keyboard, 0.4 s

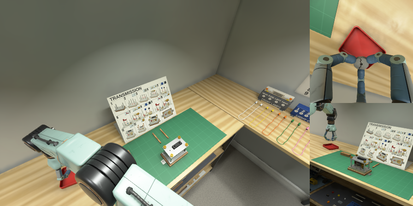R -404 657 274, 1 100 1, -85 1 -52, 28, tips 0 -22 132, 19 10 131, -20 10 131. Base. Camera 724, 0 66 75, 100 0 0

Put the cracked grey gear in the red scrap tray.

> a2 s1 x15
